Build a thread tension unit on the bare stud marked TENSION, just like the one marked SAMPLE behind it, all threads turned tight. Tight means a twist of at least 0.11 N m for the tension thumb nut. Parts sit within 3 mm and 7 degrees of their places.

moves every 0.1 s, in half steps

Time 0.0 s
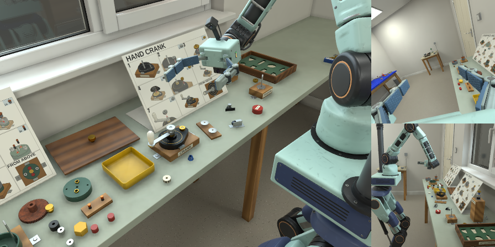C535 R500583413444512418419513557138e579502442

hold
hold
R493504501501502499500
R480512503501504496500
R469518502504506493500
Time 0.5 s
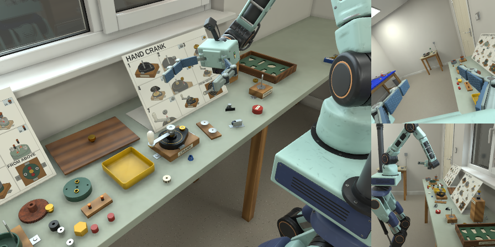C535 R498584413444514419420514558138e578502442

R456524504507508490500e472498494
R445530504509510489500e461498491
R433536506509512486500e458500491
R426540508510516485500e455502488
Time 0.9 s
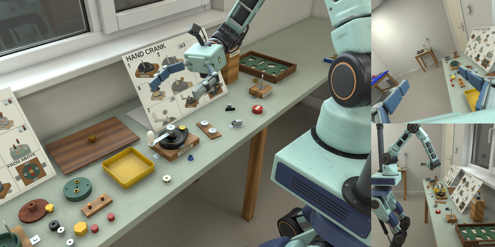C535 R486591414440523424425517564138e571502441

R418546507512518483500e449500482
R414550506513520479500e444500477
R409552507514522478500e444498471
R407552505516526479500e440498467
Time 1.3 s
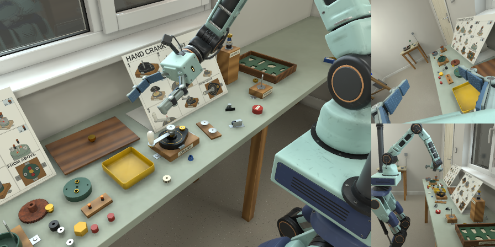C535 R467601415435538435438521575138e558503437

R407554502516528479500e438498460
R409552502517528478500e437498453
R412548499516530479500e440498447
R415544493516532479500e441498443
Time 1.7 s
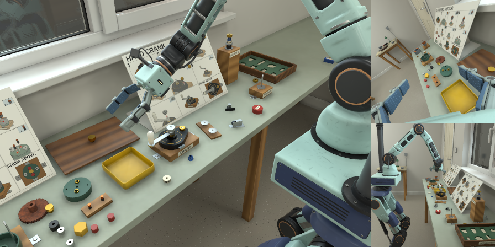C535 R447613415431555454458521588138e544504428

R425540489516532479500e446498439
R432534485516532479500e448498433
R441528479516532482500e454498430
R447524474514532483500e458500429
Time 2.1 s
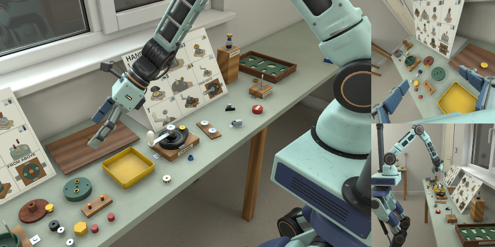C535 R432621412432569476482516597138e533504414

R457518470513530485500e463500427
R465514467511530486500e468500427
R474508464511528489500
R482506462510526490500
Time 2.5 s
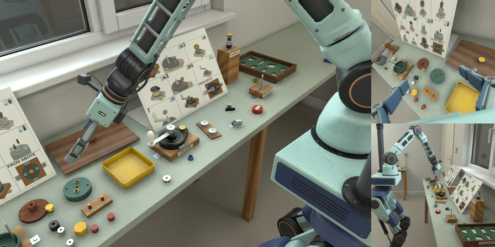C535 R424624404437578496505509599138e526504400

R488502462509522492500
R493500462506520492500
R498500466506518492500
R500500469506514494500
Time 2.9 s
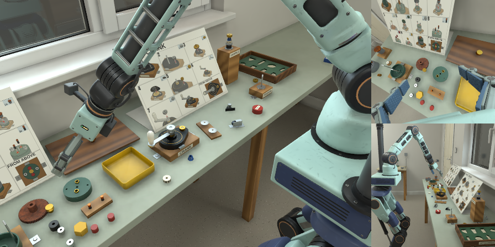C535 R423625396443582510521503598138e523504389

R503500469504512496500
R504498479503510497500e499500467
R503498486501506499500e500500475
R500498492501502499500e500500486
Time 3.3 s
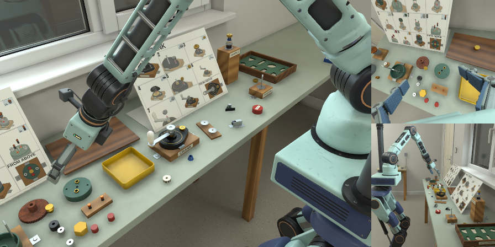C535 R423625391446583516528500596138e523504381

Re500500497
hold
hold
hold
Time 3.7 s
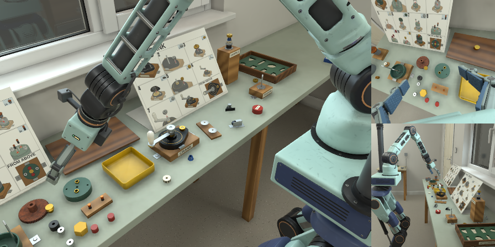C535 R423624390446583516528500596138e523504381

R497488491500504500460
R493484482499510499460
R485514464499512499460
R478556454500514497460
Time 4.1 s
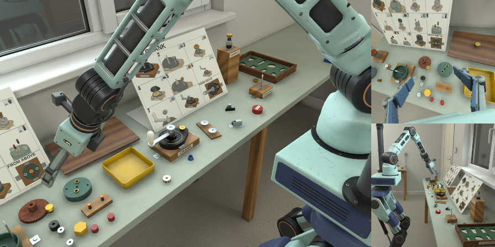C535 R421626385449584519535500594110e522506379

R471574447500516497460
R471576447500516497460
R474572456500514500460
R476568462500514500467
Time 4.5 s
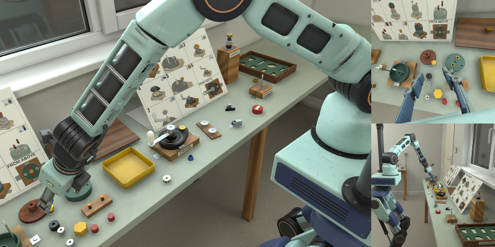C535 R415643374453585525546500589051e511520368

R479560473
R483550483
R487542493
R490536496
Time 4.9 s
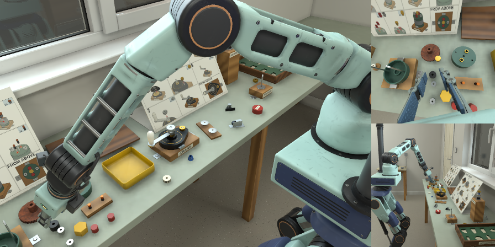C535 R412654371454585526548499587040e506532364

R494520500
hold
R500500500
hold
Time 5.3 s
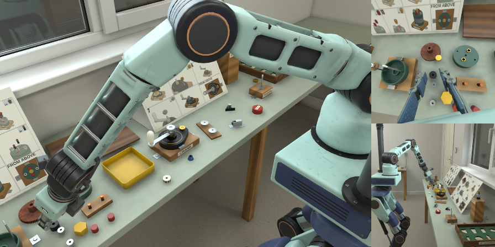C535 R411655371454585526548500588040e505534364

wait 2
R499502501
R497506500
R496510501
R494510500
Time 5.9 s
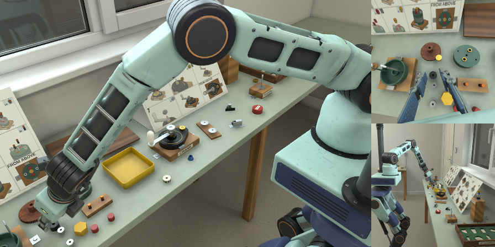C535 R411656371454585526548500588040e504535364

R494510500
R494510500
R496510501
R497508500
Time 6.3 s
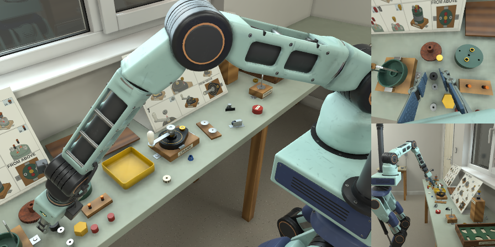C535 R409659371454585526548500588040e503538364

R499506499
R500506500
R500506500
R500508500
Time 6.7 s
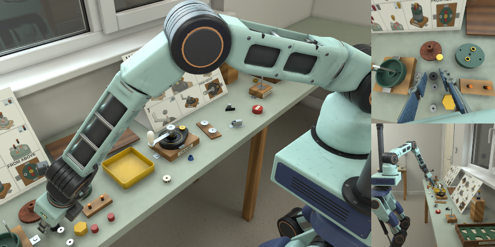C535 R409660371454585526548500588040e503539364

R500508500
R500506500
R500506500
R500506500
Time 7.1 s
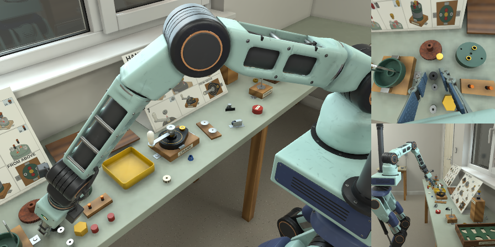C535 R409661371454585526548500588040e503540364

R500500500
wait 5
R500498500
R500496500499500501480
hold
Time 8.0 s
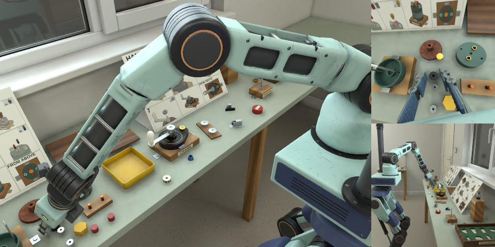C535 R409661371453585525548500588040e503540364

R500500500500500500500
hold
hold
hold
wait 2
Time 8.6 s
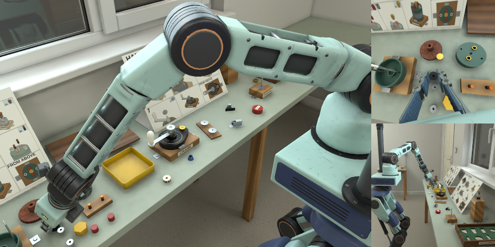C535 R409661371453585525548501588024e503540364

R504472507500504500500
R510444516500508500500
R525428537500510500500
R540430561499514499500
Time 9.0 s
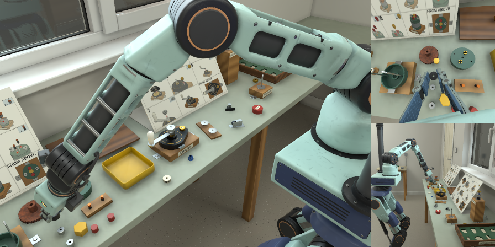C535 R412651375454584527552501585024e506531366

R550436577499514499500
R556444583500514500500
R557452584501514499500
R557452587501516499500
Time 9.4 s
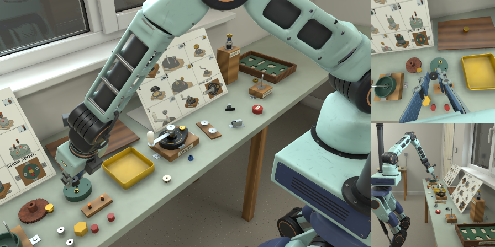C535 R424638392457585532561501579024e514516372

R557452587500516497500e536448529
R558454586500514497500e539452529
R560458584500514500500e539456532
R561460586500514500500e541458533
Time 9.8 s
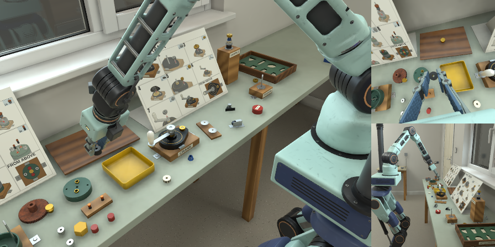C535 R436628411461585536569501572024e523505379

R564464583501514499500
R568468581501514499500
R573472583501516499500
R574476582499516499500
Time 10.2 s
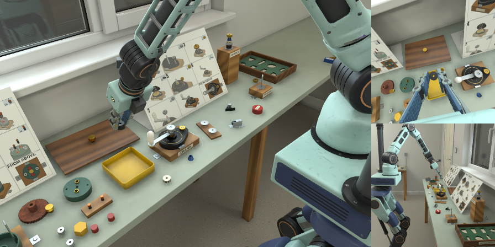C535 R451621430465585540576501565024e532496385

R575482580499514499500
R580486579501514499500
R581490575501514499500
R583494573501514499500
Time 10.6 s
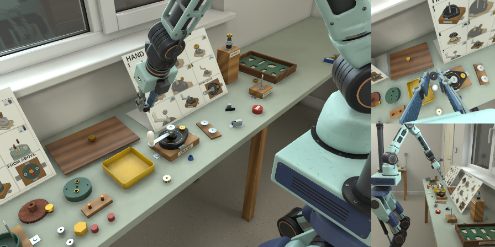C535 R468617447470585544583501556024e540491390

R585498576500514500500
R585502570500514500500
R588506570500514497500
R590508569500514497500
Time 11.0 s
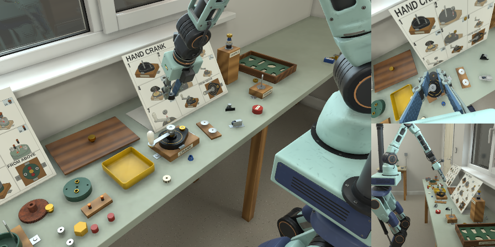C535 R487618463475585546588500547024e544489394

R590510566500514500500
R588510562500514500500
R590510563501514499500
R590510566501514499500e486512517
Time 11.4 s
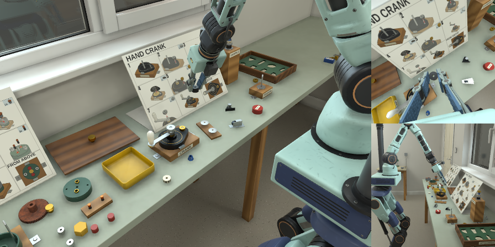C535 R507620478479585548593501538024e543490396

R590510563501514499500
R591510562500514500500
R593512561500514500500
R594512562500514500500
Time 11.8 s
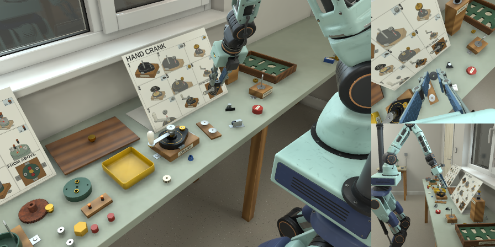C535 R527623492485585550596501528024e542493404

R594512562501514499500
R593512558501514499500
R597514556501516499500
R597514556500514500500
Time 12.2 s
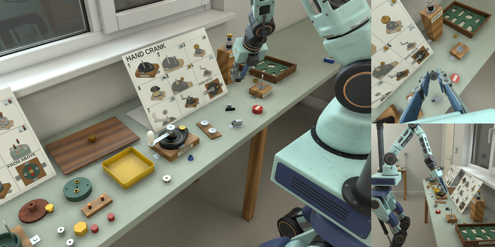C535 R548626505491585552598500517024e542498416

R596514555500514500500
R593514555500514500500
R593516555501514499500e512534561
R586516553501512499500e511536557
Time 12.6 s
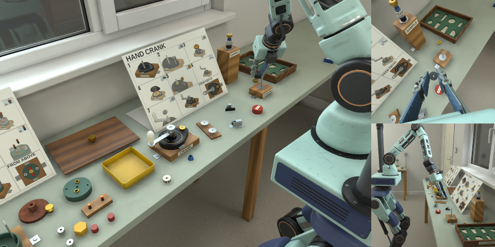C535 R569629518496585552600501507024e546503430

R569516550501508499500e515534553
R552518544e515532547
R535520541e509534541
R518520536e504530533
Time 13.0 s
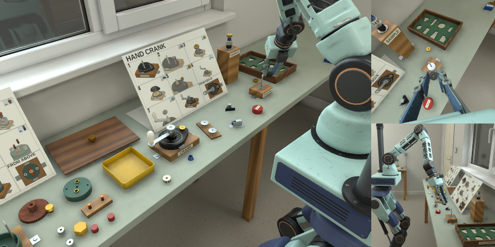C535 R581633528498585553600500504024e549511440

R505512520e501518518
R501504507e500506506
Re500502500
hold
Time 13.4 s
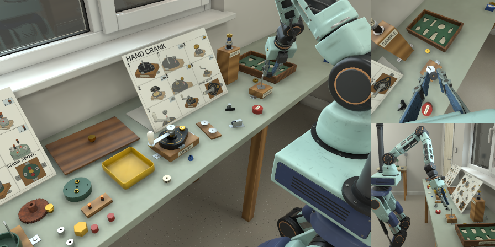C535 R582635531498585553600500504024e549513443

hold
hold
R494500517
R488502534
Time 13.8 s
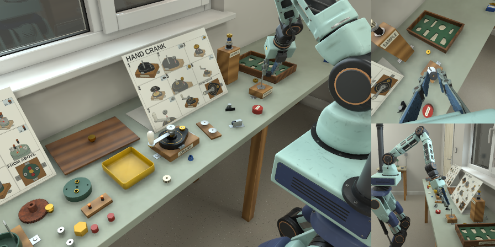C535 R581635533498585553600500504024e550514443

R485504542
R484504541
R490504527
R494508514
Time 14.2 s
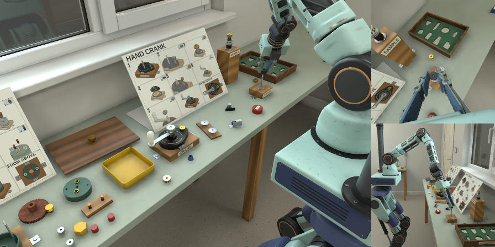C535 R579636541498585553600500504024e550517446

R497512506
R499512501
R500506500
hold
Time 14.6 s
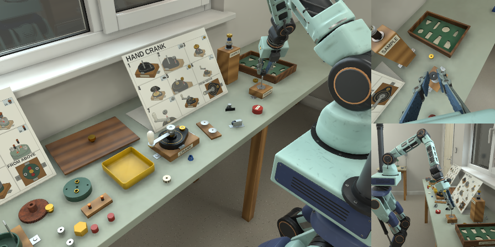C535 R578638541498585553600500504024e550519448

R500502500
hold
R500504500
R500518500
R500534500
R501544501e488534517
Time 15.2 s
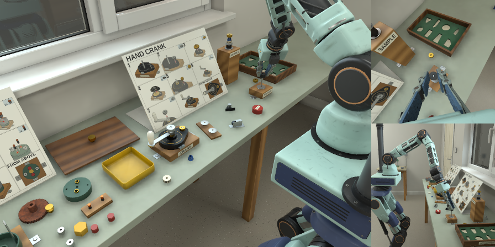C535 R578642541498585553600500504024e549521449

R503540500
R500540500
R501538499
R501526499
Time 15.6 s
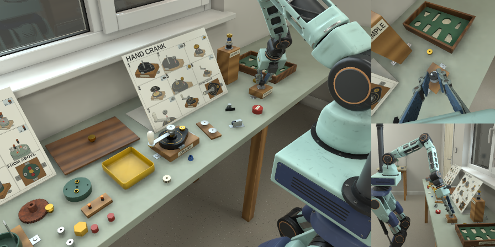C535 R578651541498585553600500504024e547528452

R500514500
R500508500
hold
hold
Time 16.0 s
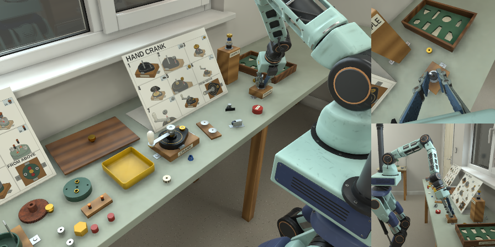C535 R578653541498585553600500504024e547530453

R500500500500500500516
hold
hold
R500500500
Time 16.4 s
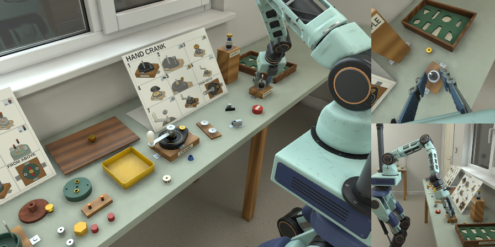C535 R578653541498585553600500504040e547530453

hold
hold
R500472500
R500440500
R496418493e512436466
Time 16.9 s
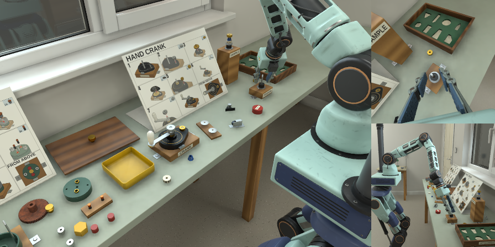C535 R578647541498585553600500504040e549525451

R487418481497498500504e505436456
R467450454497494500500e492444452
R444490426497492500500e478460452
R433512414497490500500e465474450
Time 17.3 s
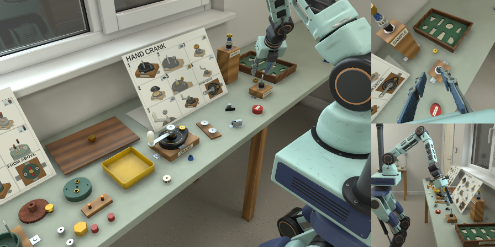C535 R571636531496585552600500507044e547512441

R432516413497490500500e458482449
R435514413497490500500
R433514412497490500500
R433516414497490500500
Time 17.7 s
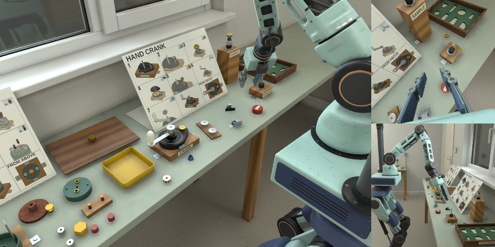C535 R557639512492586550599500515044e537509429

R432516413497490500500
R433514414497492500500
R432514413497492500500
R432514416497490500500
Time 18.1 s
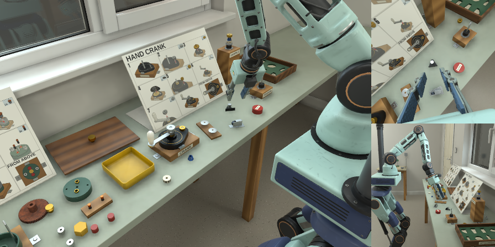C535 R542642492489587548598500522044e527509414

R433514417497490500500
R433516417497490500500
R439518423499492499500
R448524439499494499500
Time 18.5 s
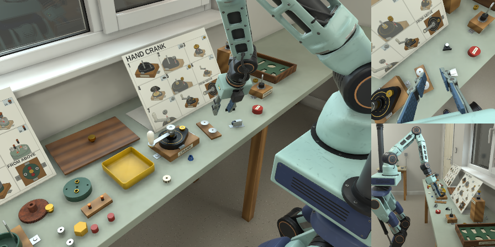C535 R528645474486587547596500528044e520510398

R458528454e467530454
R472534474e462544467
R482536490e462550478
R492524497
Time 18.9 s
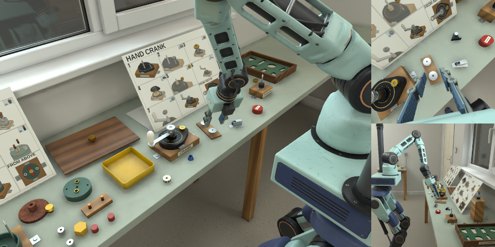C535 R521652467486588546596499530044e512519389

R497508500
hold
hold
hold
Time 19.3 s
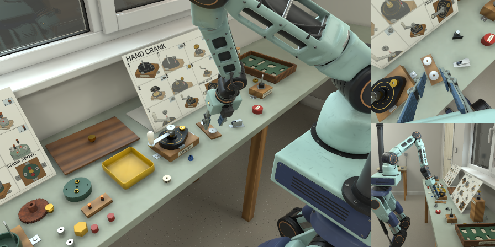C535 R520653467486588546596500530044e511520389

R500510503
R497522506501500501500
R497524506
R499520501
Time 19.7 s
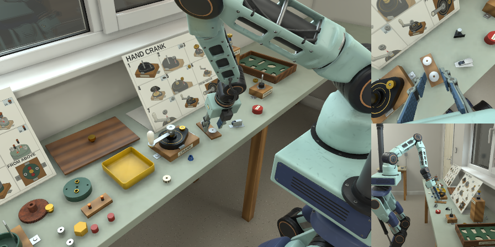C535 R520657468485587546596500530044e508525390

hold
hold
R500500500
R500500500500500500478
hold
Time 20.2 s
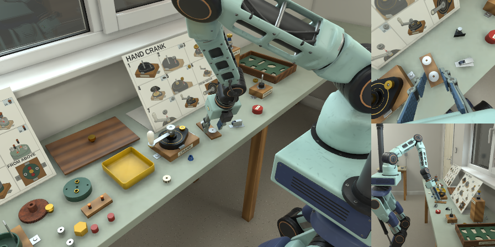C535 R520658468485587546596500530041e507526390

hold
hold
hold
hold
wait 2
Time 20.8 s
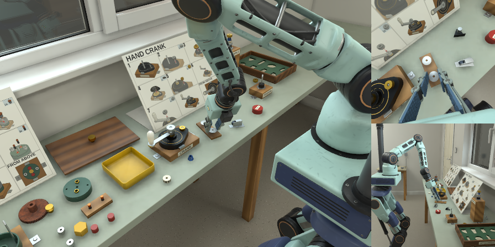C535 R520658468485587546596500530030e507526390

R504478504500502500500
R513456513500504500500
R533454537499508501500
R552464564500514500500
